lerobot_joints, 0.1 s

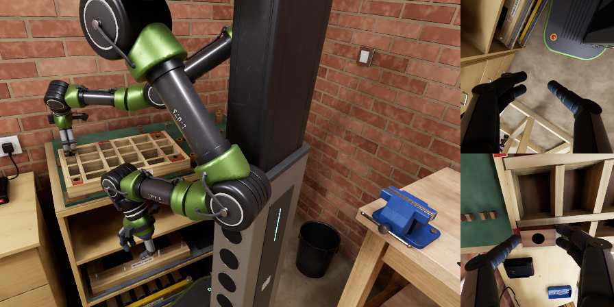R joints -37 45 44 -34 -69 -116, 652 145 941, -1 2 -100, -94 34 1, 56, tips 0 -36 145, 12 37 147, -12 37 147. L joints 9 -48 128 0 -108 0, 135 230 834, 20 3 -98, -97 -15 -20, 32, tips 0 25 145, 12 -24 146, -12 -24 146. Torso joints 702. Base. Camera -416 563 1513, 51 -70 -49, -78 -62 7
{"right_j1.pos": -37.3, "right_j2.pos": 45.3, "right_j3.pos": 44.0, "right_j4.pos": -34.4, "right_j5.pos": -68.6, "right_j6.pos": -115.8, "right_grip.pos": 44, "right_thumb_x.pos": 0.0, "right_thumb_y.pos": -35.8, "right_thumb_z.pos": 145.3, "right_index_x.pos": 11.5, "right_index_y.pos": 37.2, "right_index_z.pos": 146.8, "right_middle_x.pos": -11.5, "right_middle_y.pos": 37.1, "right_middle_z.pos": 146.9, "left_j1.pos": 8.6, "left_j2.pos": -48.0, "left_j3.pos": 127.8, "left_j4.pos": 0.0, "left_j5.pos": -107.9, "left_j6.pos": 0.0, "left_grip.pos": 26, "left_thumb_x.pos": 0.0, "left_thumb_y.pos": 25.2, "left_thumb_z.pos": 145.4, "left_index_x.pos": 11.5, "left_index_y.pos": -24.2, "left_index_z.pos": 146.1, "left_middle_x.pos": -11.5, "left_middle_y.pos": -24.2, "left_middle_z.pos": 146.1, "t1.pos": 702.5, "forward.pos": 0.0, "left.pos": 0.0, "turn_left.pos": 0.0}

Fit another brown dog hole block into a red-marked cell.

{"right_j1.pos": -33.7, "right_j2.pos": 36.6, "right_j3.pos": 62.3, "right_j4.pos": -33.1, "right_j5.pos": -77.2, "right_j6.pos": -120.6, "right_grip.pos": 51, "right_thumb_x.pos": 0.0, "right_thumb_y.pos": -41.8, "right_thumb_z.pos": 145.2, "right_index_x.pos": 11.5, "right_index_y.pos": 40.6, "right_index_z.pos": 146.8, "right_middle_x.pos": -11.5, "right_middle_y.pos": 40.5, "right_middle_z.pos": 146.9, "left_j1.pos": 8.3, "left_j2.pos": -48.1, "left_j3.pos": 127.8, "left_j4.pos": 0.1, "left_j5.pos": -107.9, "left_j6.pos": 0.2, "left_grip.pos": 26, "left_thumb_x.pos": 0.0, "left_thumb_y.pos": 25.2, "left_thumb_z.pos": 145.3, "left_index_x.pos": 11.5, "left_index_y.pos": -24.5, "left_index_z.pos": 146.2, "left_middle_x.pos": -11.5, "left_middle_y.pos": -24.5, "left_middle_z.pos": 146.2, "t1.pos": 702.5, "forward.pos": 0.0, "left.pos": 0.0, "turn_left.pos": 0.0}
